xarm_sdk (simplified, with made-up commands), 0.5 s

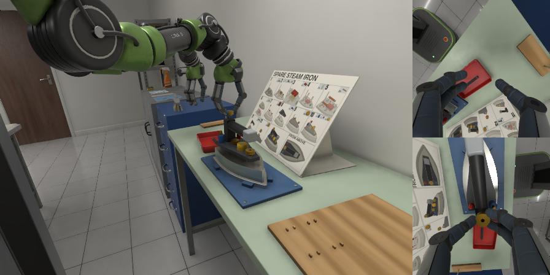R 534 54 181, 0 0 -100, -100 1 0, 14, tips 0 -16 145, 12 16 146, -12 16 146. L 516 320 175, 1 0 -100, 79 61 1, 50, tips 0 34 145, 12 -33 146, -12 -33 146. Base. Camera 235 -558 344, 31 89 -35, 93 -35 -8
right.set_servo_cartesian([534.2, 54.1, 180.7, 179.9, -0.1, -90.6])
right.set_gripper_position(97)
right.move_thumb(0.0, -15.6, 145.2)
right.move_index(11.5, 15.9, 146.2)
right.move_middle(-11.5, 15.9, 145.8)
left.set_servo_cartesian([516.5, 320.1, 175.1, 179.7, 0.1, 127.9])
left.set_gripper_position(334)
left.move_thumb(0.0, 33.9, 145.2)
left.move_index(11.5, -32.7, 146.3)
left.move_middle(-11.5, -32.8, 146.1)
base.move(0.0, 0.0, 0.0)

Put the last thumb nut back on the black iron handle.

right.set_servo_cartesian([534.6, 54.2, 175.1, 179.9, -0.1, -90.6])
right.set_gripper_position(0)
right.move_thumb(0.0, -3.3, 140.7)
right.move_index(11.5, 5.0, 142.5)
right.move_middle(-11.5, 6.4, 142.5)
left.set_servo_cartesian([516.7, 320.1, 174.9, 179.7, 0.1, 127.9])
left.set_gripper_position(336)
left.move_index(11.5, -33.2, 146.2)
left.move_middle(-11.5, -32.9, 146.1)
